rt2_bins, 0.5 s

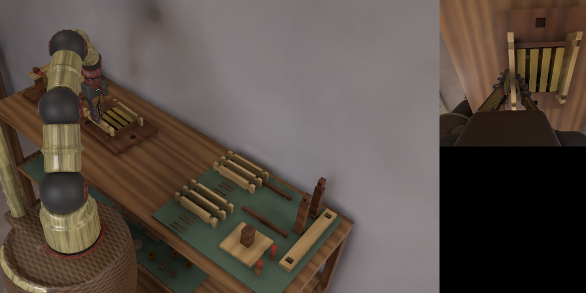R 522 498 897, -2 0 -100, 100 -7 -2, 11. Base. Camera -428 -868 2161, 60 45 -66, 64 -77 5

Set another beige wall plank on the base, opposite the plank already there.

0 128 127 123 128 128 128 242 128 128 128
